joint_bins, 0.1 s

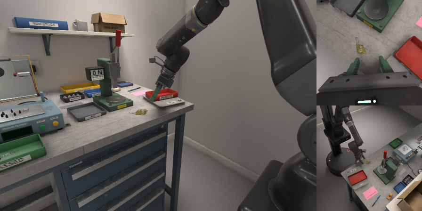R joints 6 42 77 29 44 -64, 661 -50 80, 36 30 -88, 64 -77 0, 58. Torso joints 491. Camera 105 428 324, 69 -63 -37, -67 -74 2

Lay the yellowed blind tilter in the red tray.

125 130 126 132 131 118 135 128
